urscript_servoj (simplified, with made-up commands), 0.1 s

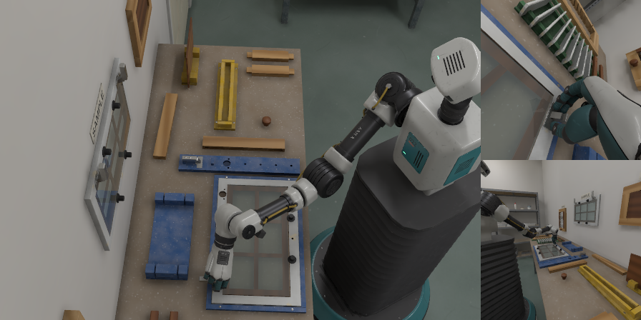R joints 50 -10 50 19 -65 -62, 673 -54 35, 22 -7 -97, 50 87 5, 19, tips 14 29 125, 23 63 125, 6 65 125, -10 40 66, -22 39 60. Torso joints 328. Base. Camera 971 553 1657, -29 -49 -82, -88 47 3
servoj([0.8744, -0.1803, 0.8688, 0.3398, -1.1388, -1.0792])
rq_move(204)
set_thumb([0.014, 0.029, 0.125])
set_index([0.023, 0.063, 0.125])
set_middle([0.006, 0.065, 0.125])
set_ring([-0.010, 0.040, 0.066])
set_little([-0.022, 0.039, 0.060])
set_torso([0.328])
set_base([0.000, 0.000, 0.0000])

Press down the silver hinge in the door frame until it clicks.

servoj([0.8732, -0.1758, 0.8291, 0.3460, -1.1167, -1.0920])
rq_move(179)
set_thumb([0.017, 0.025, 0.125])
set_index([0.024, 0.072, 0.126])
set_middle([0.006, 0.067, 0.125])
set_ring([-0.010, 0.040, 0.065])
set_little([-0.021, 0.039, 0.060])
